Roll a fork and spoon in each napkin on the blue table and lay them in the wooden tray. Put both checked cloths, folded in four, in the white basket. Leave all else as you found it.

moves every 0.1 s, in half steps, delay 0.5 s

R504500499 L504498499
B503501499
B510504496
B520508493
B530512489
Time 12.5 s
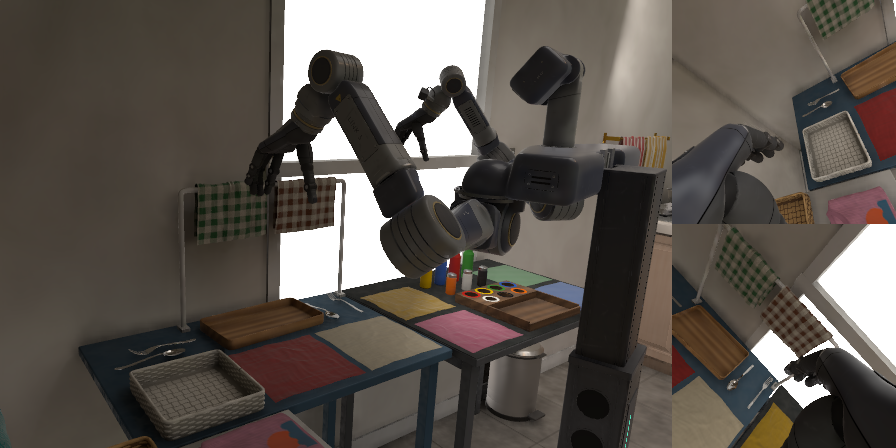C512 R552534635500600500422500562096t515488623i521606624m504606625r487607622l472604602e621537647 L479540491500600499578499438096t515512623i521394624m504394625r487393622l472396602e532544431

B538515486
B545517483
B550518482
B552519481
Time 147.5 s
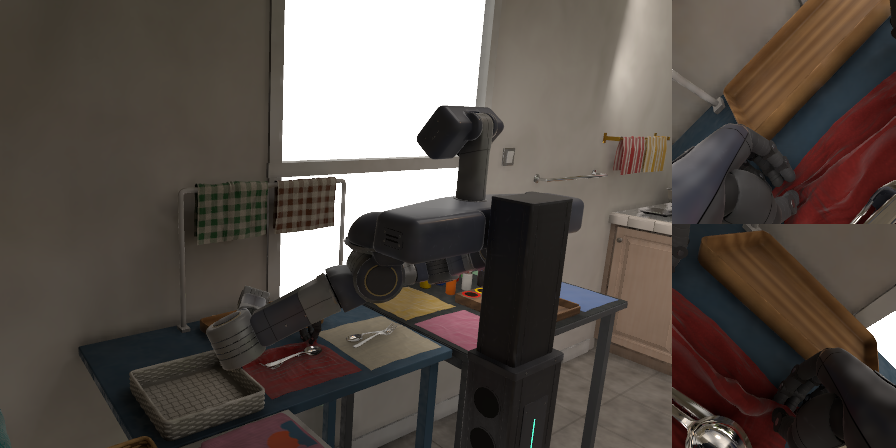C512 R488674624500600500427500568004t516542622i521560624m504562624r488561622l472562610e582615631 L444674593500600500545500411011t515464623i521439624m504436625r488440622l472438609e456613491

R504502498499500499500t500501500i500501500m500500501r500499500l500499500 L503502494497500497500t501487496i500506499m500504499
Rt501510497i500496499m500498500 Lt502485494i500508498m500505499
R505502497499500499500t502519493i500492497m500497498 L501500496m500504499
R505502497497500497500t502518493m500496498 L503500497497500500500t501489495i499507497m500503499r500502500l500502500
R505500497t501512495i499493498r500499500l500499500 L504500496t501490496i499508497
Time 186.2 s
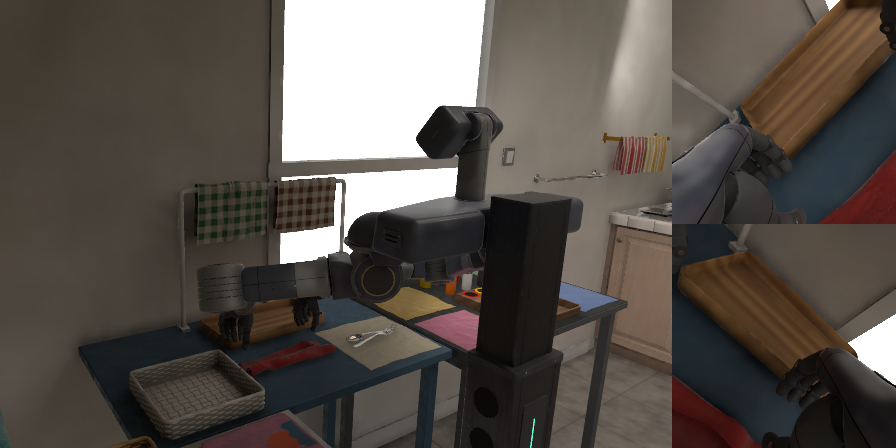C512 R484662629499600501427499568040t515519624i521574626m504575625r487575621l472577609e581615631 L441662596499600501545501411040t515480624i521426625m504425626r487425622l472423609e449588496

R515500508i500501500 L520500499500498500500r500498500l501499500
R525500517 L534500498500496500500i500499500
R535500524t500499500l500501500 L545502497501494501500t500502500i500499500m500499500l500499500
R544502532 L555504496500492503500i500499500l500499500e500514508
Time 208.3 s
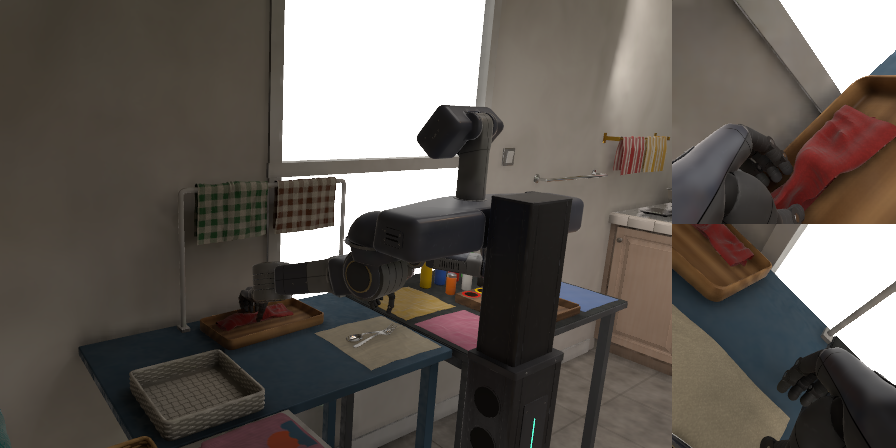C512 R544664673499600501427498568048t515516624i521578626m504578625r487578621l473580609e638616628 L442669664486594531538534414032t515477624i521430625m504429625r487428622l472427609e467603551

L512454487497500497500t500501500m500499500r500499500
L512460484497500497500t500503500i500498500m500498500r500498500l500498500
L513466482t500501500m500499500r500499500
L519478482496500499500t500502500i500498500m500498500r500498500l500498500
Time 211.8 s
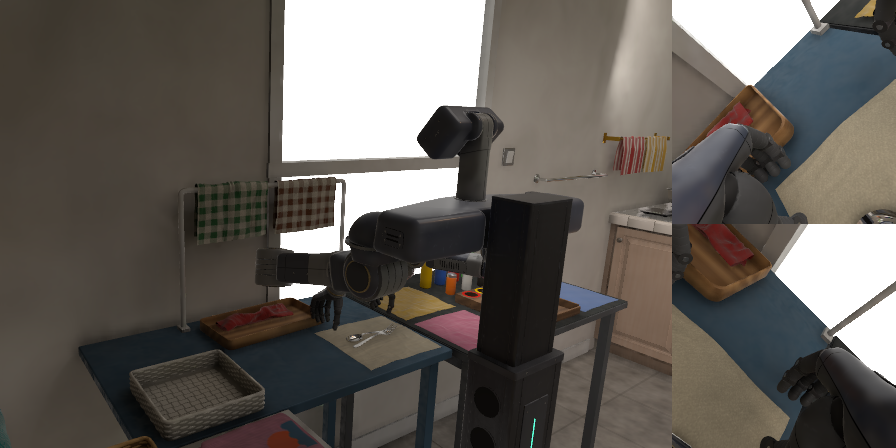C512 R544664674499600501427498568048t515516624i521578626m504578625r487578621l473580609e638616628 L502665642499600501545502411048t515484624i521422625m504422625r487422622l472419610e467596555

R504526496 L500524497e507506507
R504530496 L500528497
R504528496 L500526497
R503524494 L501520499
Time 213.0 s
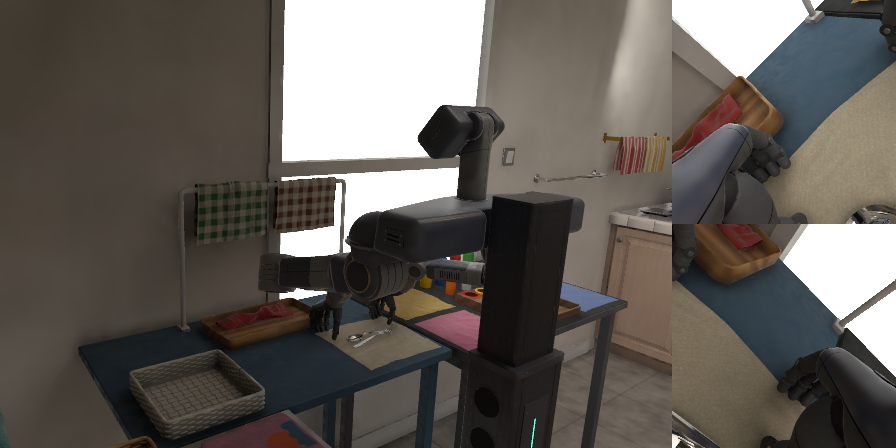C512 R545673673499600501427498568047t515516624i521578626m504578625r487578621l473580609e638621625 L502673642499600502545502411048t515484624i521422625m504422625r487422622l472419610e469600556

R501508499t502523494i499488498m500492499r500496500l500496500 L500508497t503475494i500512498m500508499r500504500l500504500
R501504496503500503500t499488504i500505502m500499502r500499500l500500501 L501506496501500501500t501488496i500509498m500508499r500507500l500507500
Rt498487505i501505502m500502502r500495500l500495500 L502504491501500501500t500501502i500503500m500505501r500507500l501508500
R504504493t499491504i501503502m500502501r500495500l500495500 L504504490t499507503i500500501r500506500
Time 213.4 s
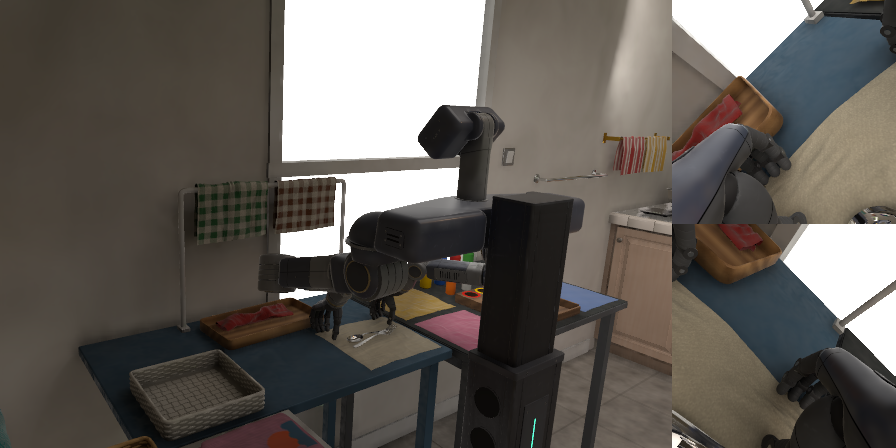C512 R546673672499600502427498568034t515524623i521572625m504575625r487573621l472575609e638621624 L502673641499600502545502411035t515477623i521428624m504425624r487426622l472425610e469600555

R505506494500500500500t499494502i500499500r500496500l500496500 L502504491501500501500t499510504i500497501m500500501r500502500l500502500
Rt499492502i500499500m500498500r500500501l500501500 Lt499513504i500495502m500498501r500499500l500498500
R503506494503500500500t499489502i500501500r500503500 L503504494t499514504i500494502m500497502r500496500l500496500
Rt499490502i500500501m500497500r500501500l500501500 L503504494500500500500i500495502m500499502r500498500l500498500
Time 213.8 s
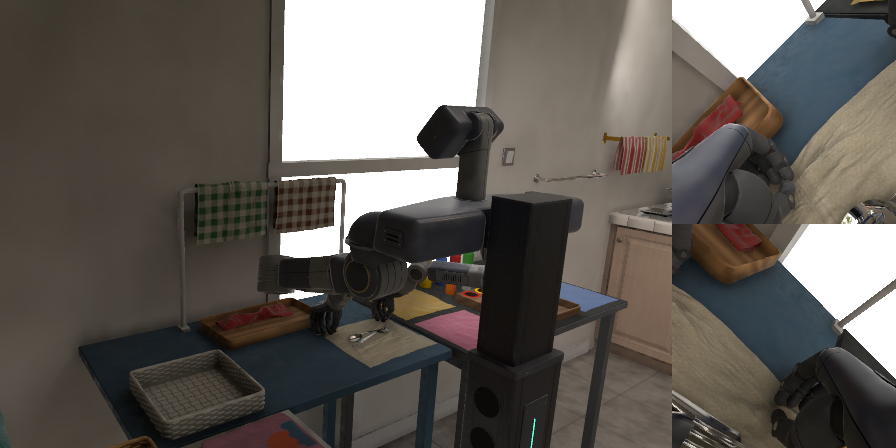C512 R545674672497600504427495568014t516538621i520565624m504569624r487570621l472573610e639622623 L502674641498600504545505411002t517454617i521440622m504434623r487431622l472430610e469600555

R504506496t500496502i500499500m501500500r500496500l500496500e503498500 L501506493t499513503i501496501m500499501
R504508496500500500500t500504500i500495499m500499500r500496500e504498498 L501508493499500501500t499509502r500503500l500503500
R504506496501500501500t500494502i500498499r500496500l500496500 L502508491500500503500t499499500i500504499m500502499r500506500l500506500
Rt500504499i500493498m500496499r500497500l500497500 Lt500491498i499508498m500504499
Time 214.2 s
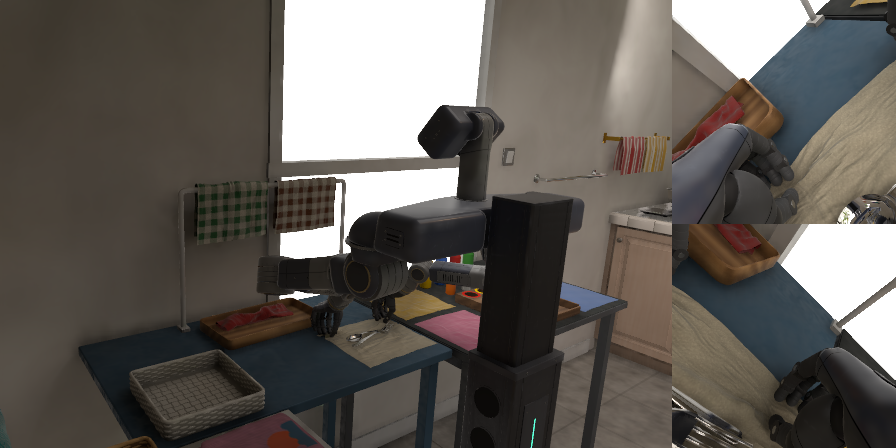C512 R546674672496600504427494568017t516536622i521566625m504570625r487567622l472569610e640623622 L502674641496600505545506411011t516462621i521437624m504435624r487434622l472432610e469601555

Rt501513495i499490497m500493498r500497500l500497500 Lt501483495i499512497m500506498
Rt499494502i500502501m500500501r500499500l501500500 Lt502484494i500510497
R500504497t500501500i500500501m500499500r500499500l501499500 Lt501492497i500505499m500503499r500502500l500502500
Rt501504499i500498500m500499500r500499500l500499500 Lt500502501i500501500m500501500r500503500l500503500
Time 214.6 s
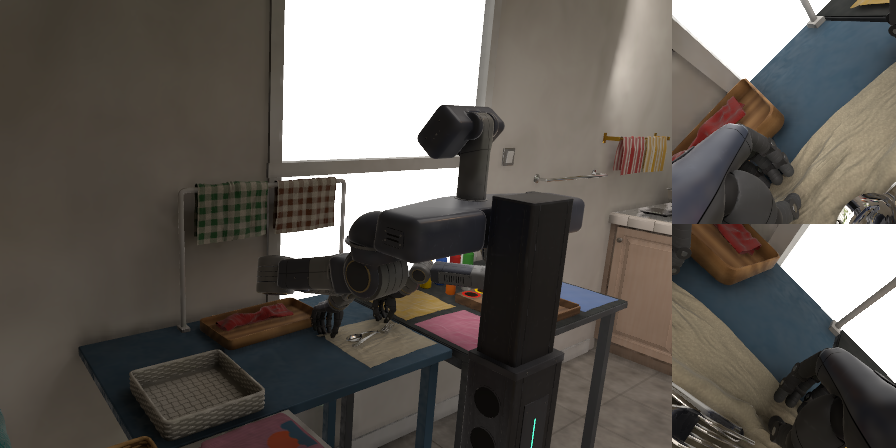C512 R546674671495600506427493568015t516537622i521564625m504568625r487564622l472566609e641623622 L502673640496600506545507411018t516466622i521433625m504433625r487434622l472432610e468601555

Rt500502500i500497500r500498500l500498500 Lt499506503i500499501m500500501
Rt500504499i500496499m500497500l500498500 Lt500503502i500500501m500500501
R503502497t500505499i500496499m500497500r500498500l500498500 Lr500501500l500501500
Rt501508497i500494498m500497499r500498500l500498500 L501502493t501496499i500503500m500502500r500502500l500502500
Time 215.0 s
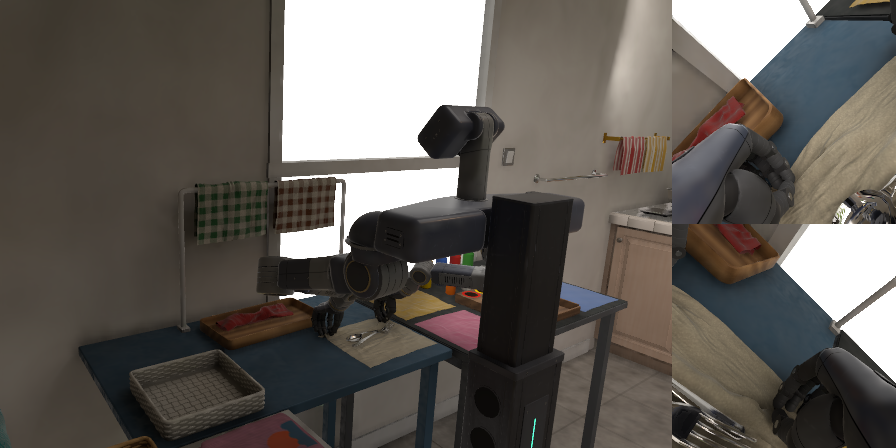C512 R546674671495600506427492568005t516542620i521559624m504564624r487562622l472564609e641623621 L502674640495600506545508411000t516452618i521443623m504439623r487438622l472436610e469601554

R503502494t501508497i500494498m500497499r500498500l500498500 Lt501491496i500506498m500504499
R503500494i500494498m500497499r500498500l500498500 L501502493t501491496
R503500494m500498500 Lt501492497i500506498r500501500l500501500
Rt501506498i499493498l500499500 L501500493
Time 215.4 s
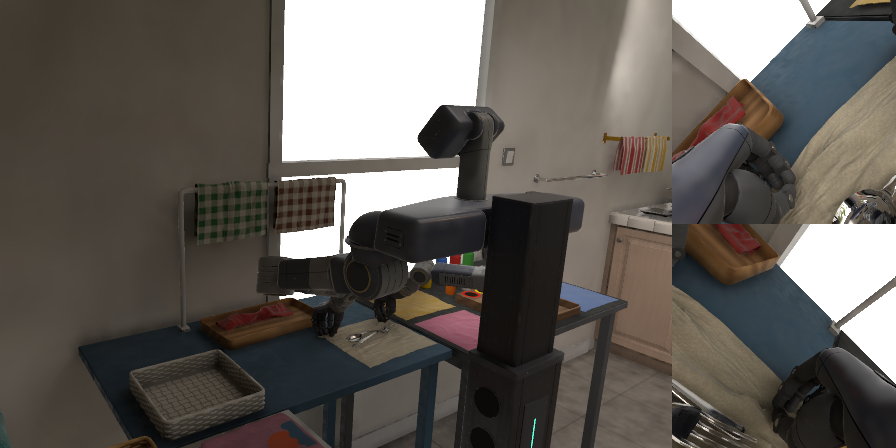C512 R546674671495600506427492568000t516544620i521558624m504562624r487560622l473562609e641623621 L502674640495600507545508411000t516456621i521443623m504440624r487441622l472439610e468601554

R504498496m500499500r500499500l500499500 Lm500501500r500501500l500501500
Rt501507498i499492498l500499500 L501500496t501493497i499507498m500502500r500502500l500502500
Rt501507497m500498500r500498500l500498500 L501500496t501493497
Rt501508497 Lt501492497
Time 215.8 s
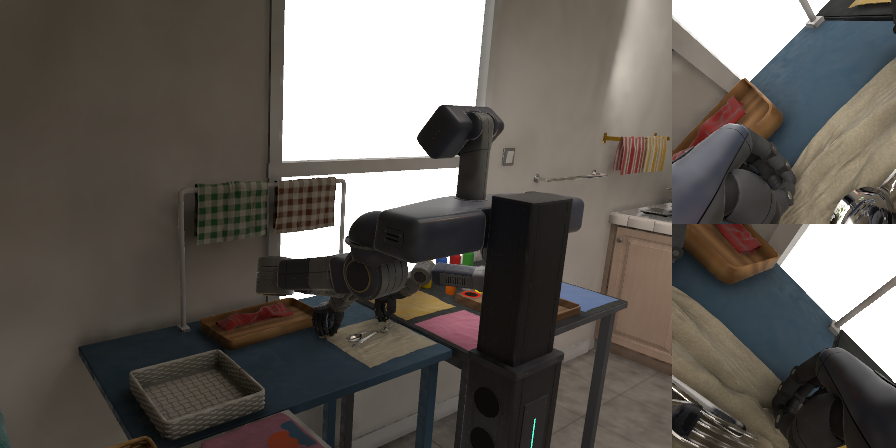C512 R547674671495600506427492568000t516548619i521557624m504558623r487558622l472559609e642623620 L503674639495600506545508411000t516453619i521444624m504443623r487443622l472441610e468601554

Ri500491497m500498500r500498500l500498500 Li500508497
Lm500501500r500501500
Rt502509497i500490497m500498500r500498500 Li500509497l500501500
Rl500499500 Lt501492497m500502500
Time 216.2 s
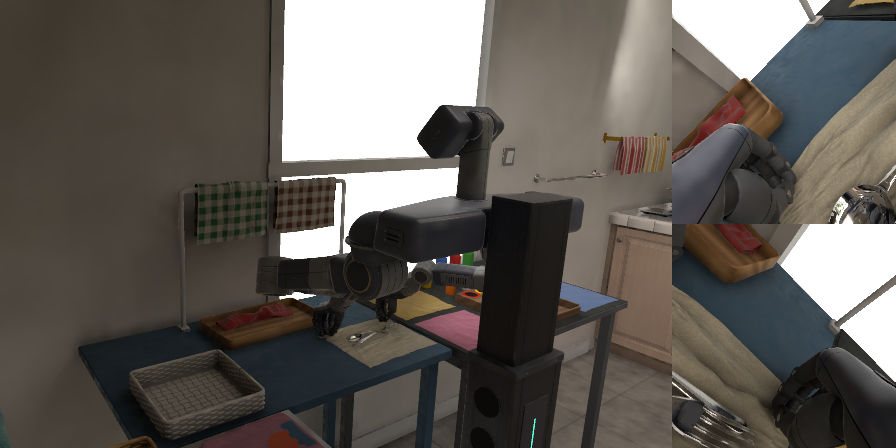C512 R548674670495600506427492568000t516548620i520557624m504557623r487556622l472558609e642623620 L503674639495600506545508411000t516452620i521443624m504445623r487445622l472443610e468601554

Rt502509496
Rt502510495i499489496m500498499r500499500l500498500 Lt502491496r500501500
Rm500497499r500499500 Li499509497l500501500
Lm501502499
hold
Li499510497r500501500
hold
R500500497t502509496i499490496m500499499 L500500497i499509497
R500494497t501508497i499491497m500499500 L500496497t501493497i499508497m500501500l500501500
R497488497499500499500t501507498 L500490497499500499500t501494498
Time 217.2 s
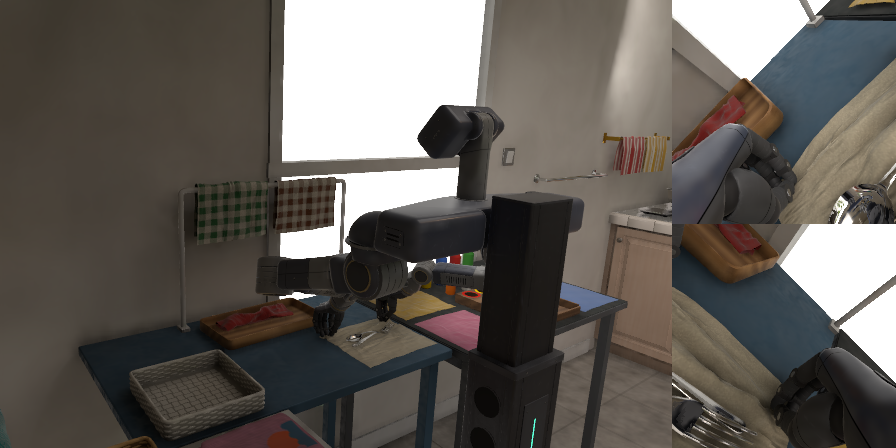C512 R548674670495600506427492568000t515549620i521556625m504554624r487552622l472554609e642623620 L503673639495600506545508411000t516452620i521444625m505446623r487447622l472445610e468601554

R499482499497500497500t501506498i499492497 L500482500497500497500t499506504i500504500m499501502r500505500l500506500
R499480499497500497500t501505498m501500500 L501480499497500497500t499516504i500494501m499492502r500491500l500497500
R497484500497500497500t501496500i500499499m500505501r500506501l499506501 L500486497497500497500t500523503i500486500m500488501r500478501l500482500e499486504
R496490502497500497500t500481503i500511500m500513501r500512500l499515501 L500490497497500497500t500524501i500483500m500484500r499473501l500478500
Rt500472503i500518500m500516501r500522500l500521500 Li500485500m500485500r501484499l500484500
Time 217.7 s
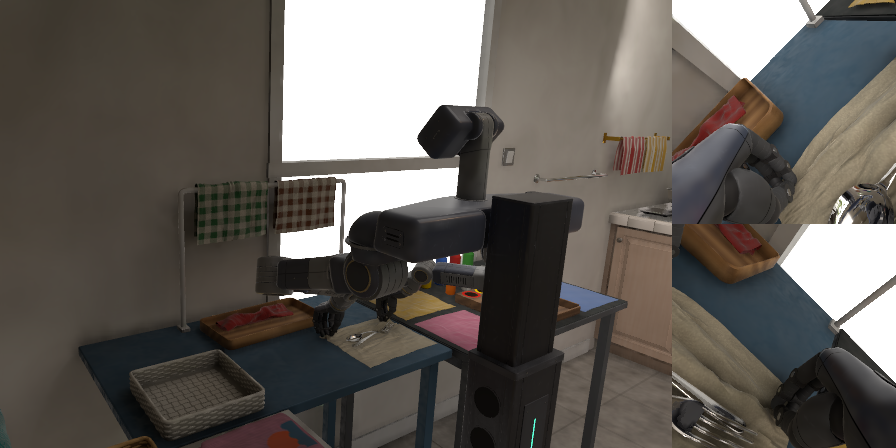C512 R547673670496600505427493568000t515548621i521556625m504554624r487552622l472554609e642623621 L503673639495600506545507411000t516452621i521444625m505446624r487448622l472446610e468601554

R499498501i500518500m500515500l501516499 L501498496499500499500i500492500l501489499
R499498501499500499500i500511500m500510500l501510499 L503500494499500499500m500494500
R497498500
Rt500498500 L501500496
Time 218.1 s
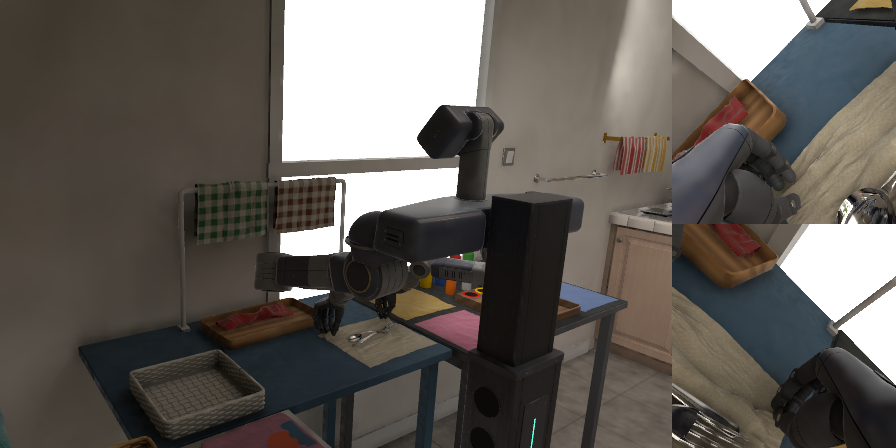C512 R547670671497600503427496568000t515546621i521556625m504557625r487555622l471557610e642621623 L503670639497600503545504411017t515469625i521436626m504438625r487435623l472438610e467599554

R499498499l501501500 L501500496499500499500
R497498500
hold
R500500500
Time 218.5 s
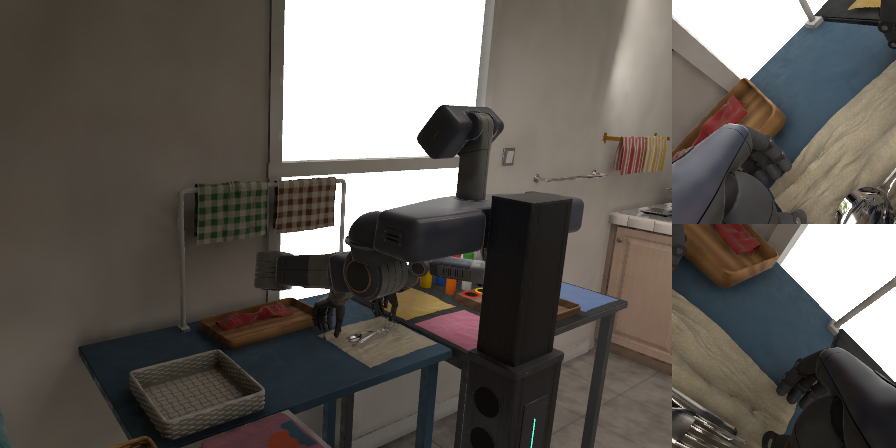C512 R547670671499600502427498568040t515520624i521575625m504574625r487575622l472577610e640620624 L504670638498600502545503411041t515481625i521425625m504425625r488425621l473422609e467598554

L501500496
hold
hold
hold
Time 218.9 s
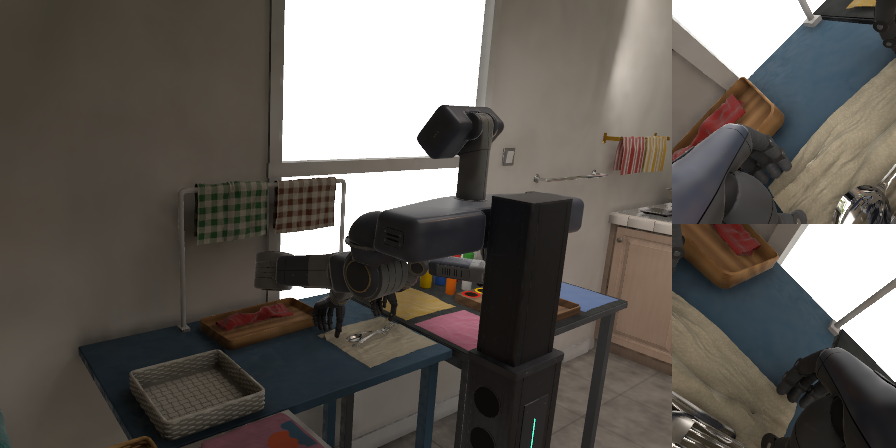C512 R546670672499600502427498568042t515519624i521575625m504575625r487575622l473578610e640620625 L504670638499600501545502411042t515482625i521425625m504425625r488425621l473422609e467598554

hold
R498498496
hold
R498496496
hold
R500498497
hold
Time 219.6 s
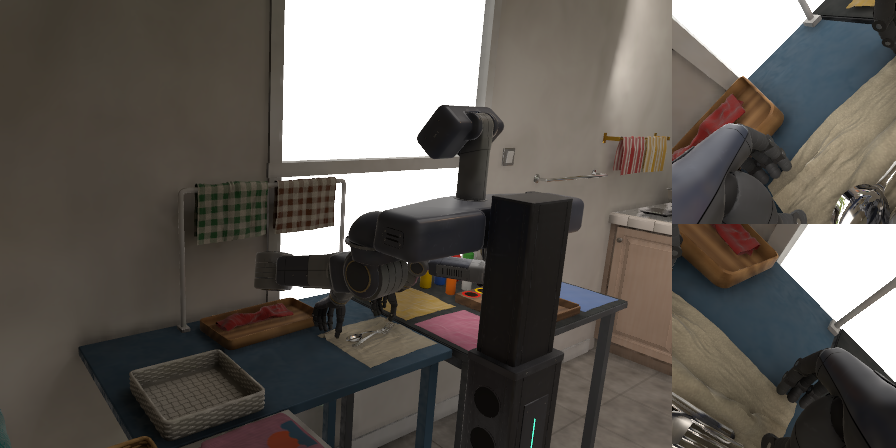C512 R546670672499600502427498568042t515519624i521575625m504575625r487575622l473578610e640620625 L504670638499600501545502411042t515482625i521425625m504425625r488425621l473422609e467598554

R500500497t500499500m500501500r500501500l500501500 Lt500501500i500499500m500499500r500499500
R499502499 L499500499
R499504499t500498500i500501500m500502500r500502500 L499504499i500499500m500499500r500498500l500499500
R499508499t500499500m500501500l500501500 L497508500t500501500i500499500
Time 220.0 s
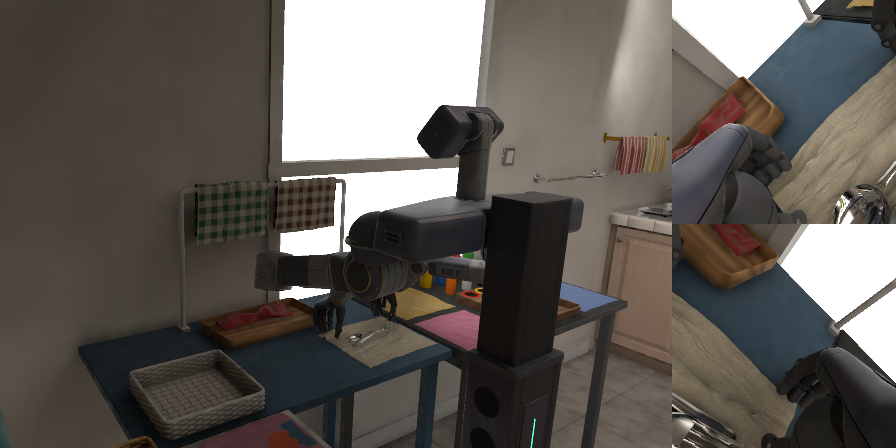C512 R546670672499600502427498568042t515519624i521575625m504575625r487575622l473578610e640620625 L504670638499600501545502411042t515482625i521425625m504425625r488425621l473422609e467598554

R499510499t500498500i500502500m500501500r500502500l500502500 L497512500t500502500i500498500m500499500r500498500l500498500
R499512499m500501500 L497512500
R499510499i500502500r500502500 L499510501m500498500l500498500
R499508499m500501500 L499508501i500499500
R499506499 L499506499
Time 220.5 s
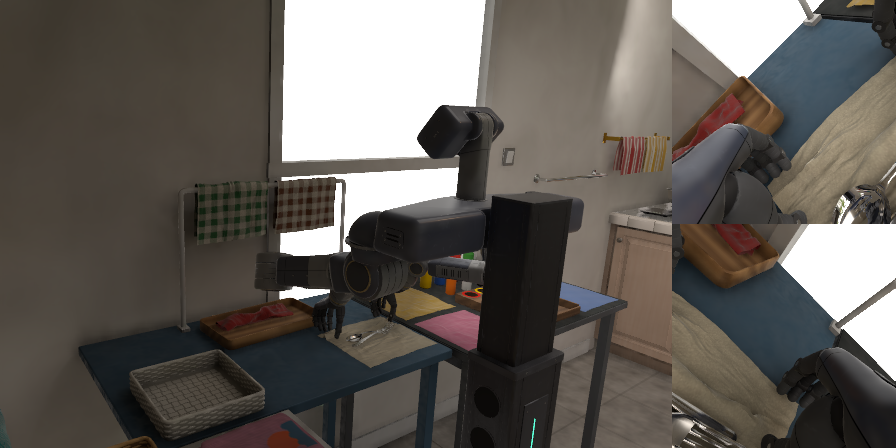C512 R546671672499600502427498568044t515517624i521576625m504577625r487577622l473579610e639620624 L504671638499600501545501411044t515482625i521424626m504424625r488423621l473421609e467599554

Lt501500500
Rt501499500
L499506499
hold
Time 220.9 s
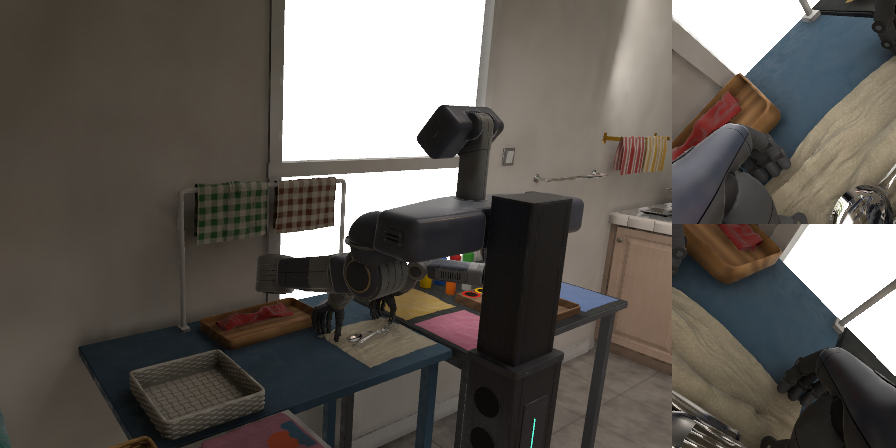C512 R546673672499600502427498568047t515516624i521578625m504578625r487579622l473580610e639621624 L503673639499600501545502411048t514485625i521422625m504422625r488422621l473419609e468600554

Rt501501500r500496500l500497500 Lt501498500i500501500r500503500l500504500
Rt501506500i500497500m500499500r500494500l500495500 Lt501493500i500504500m500502500r500505500l500506500
R501506499t500503500m500497500r500497500l500498500 L498506496t502487498i500507499m500503499
R503506497t501505500i500498500m500499500r500497500l500497500 L500508494501500501500t502484498i500508499m500504499r500504500l500503500
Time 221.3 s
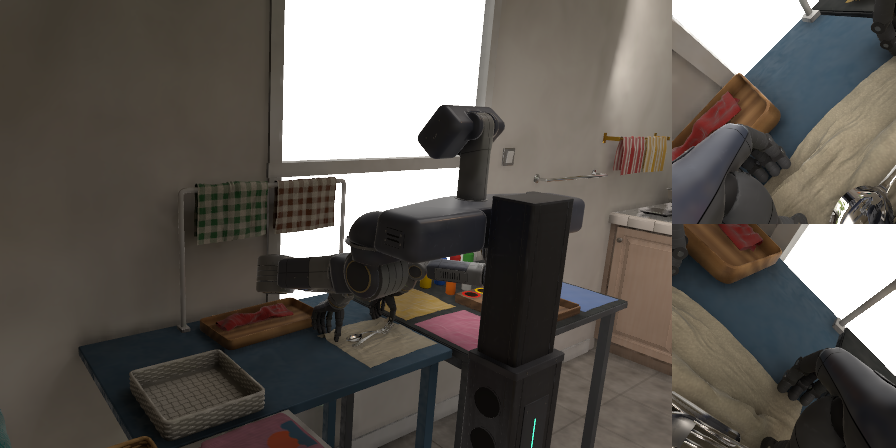C512 R545673672499600502427498568048t514515624i521578625m504578625r487579622l473580610e638621624 L503673639499600501545501411048t514485624i521422625m504422625r488422621l473419609e468600555

Rt500504500i500497500m500497500r500499500l500499500 Lt501485498i500507499m500505500r500504500l500503500
R500506497501500501500t500503500i500499500m500499500r500496500l500496500 Lt501490498i500505499m500505500r500504500l500504500
R500508497t501508499i500496500m500498500 L501506496501498501500t500493499i500505500m500505500r500504500l500505500
R503508497t501513498i500494499m500497499r500497500l500497500e504500498 Li500504500m500504500r500504500l500505500
Rt501510499i500496500m500498500 L503506494500500500500i500503500m500503500r500504500l500504500
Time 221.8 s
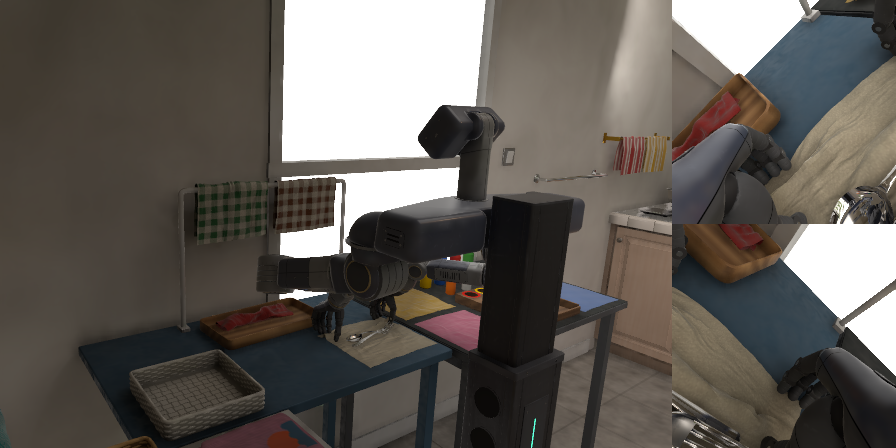C512 R546673672499600501427498568045t515516624i521576625m504577625r487574622l473576610e638621624 L503673639499600501545501411042t515482624i521425625m504423625r488426621l473424609e468600554

R503506497t501512498i500495499m500496499r500498500l500497500 Li500503500m500503500r500504500l500504500
R501506496501500501500t501510499i500495500m500496500r500497500 L501506493t500501501r500503500
Ri500495499m500496499r500496500l500497500 Lr500503500l500502500
R503504497501500501500t501506499i500495499m500496500r500496500l500497500 L501506493500500500500t500499500i500502500m500502500l500502500
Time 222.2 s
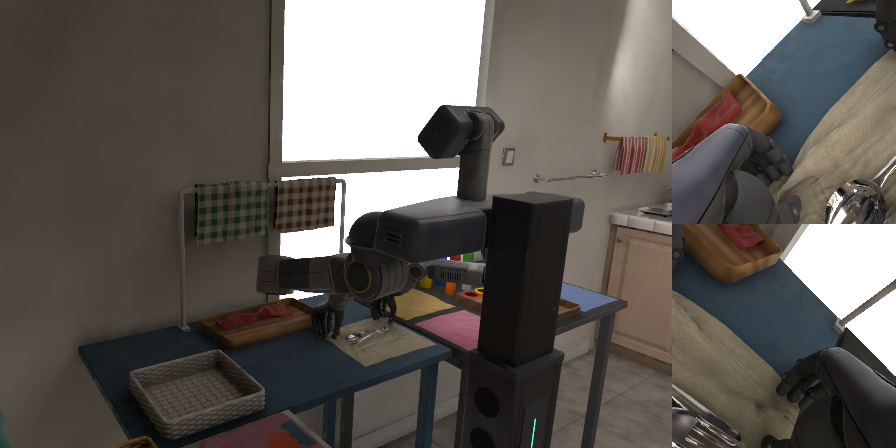C512 R546673672499600502427498568042t515517624i521574625m504575625r487571622l472573610e639621624 L503674639498600502545503411022t516467622i521433624m504429624r488431621l472429609e468601554

Rt500505499i500495499m500496500r500496500l500496500 L501506493t500498500i500503500m500503500r500502500l500502500
Rl500496500 L501506493t500496499i500504499l500502500
R501502496t500503500m500497500r500497500 Lt500495499i500505499m500503500r500502500l500502500
Rt500503500i500498500m500497500r500497500l500497500 L503506494t500495499m500503500r500502500l500502500
